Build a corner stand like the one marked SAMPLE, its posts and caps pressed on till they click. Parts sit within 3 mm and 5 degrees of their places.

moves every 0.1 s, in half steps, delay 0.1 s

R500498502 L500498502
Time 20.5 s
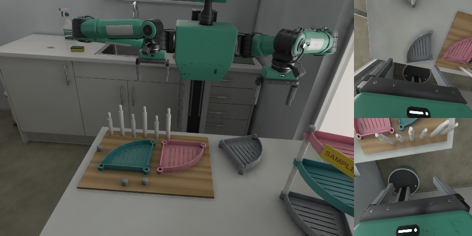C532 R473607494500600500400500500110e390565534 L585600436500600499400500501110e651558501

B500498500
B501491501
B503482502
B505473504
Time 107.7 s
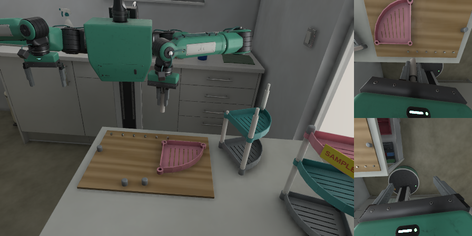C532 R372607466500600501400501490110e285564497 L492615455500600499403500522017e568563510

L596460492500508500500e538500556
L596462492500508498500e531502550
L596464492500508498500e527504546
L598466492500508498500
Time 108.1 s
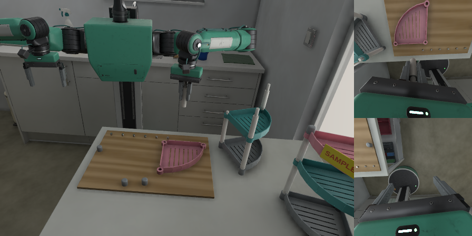C532 R372607466500600501400500490110e285564497 L510608453500600499404500528017e574563520

L598468494500508500500
L598470494500508500500
L600472491500508498500
L598476492500508498500e512502527
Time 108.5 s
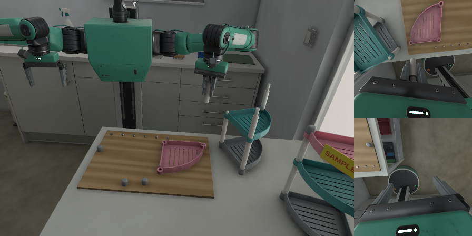C532 R372607466500600501400500490110e285564497 L535600451499600499406500534017e580566531

L588488494500506498500
L572500495498506498500
L544516497
L518524501
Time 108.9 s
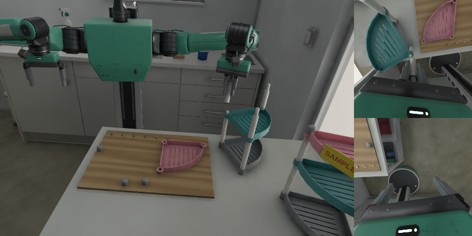C532 R372607466500600501400500490110e285564497 L550600450500600498408500538017e582567535

L502518502
hold
hold
hold
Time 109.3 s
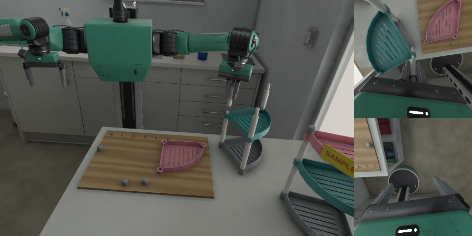C532 R372607466500600501400500490110e285564497 L551603450500600498408501538017e583569536

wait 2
L496498502
L494496502
hold
L498498502
hold
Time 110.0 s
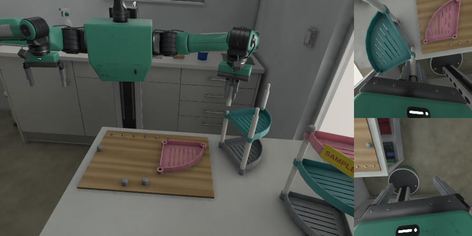C532 R372607466500600501400500490110e285564497 L551603450500600498408501538017e582569536

hold
L500514500
L502528498
L502528500
L500518502
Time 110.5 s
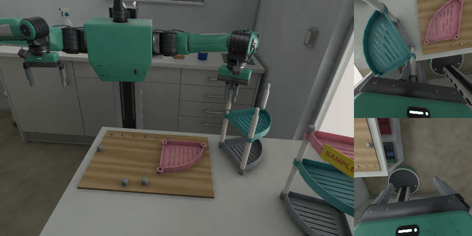C532 R372607466500600501400500490110e285564497 L551608449500600498408501538017e583570536

L498514502
L498512502
L498508502
hold
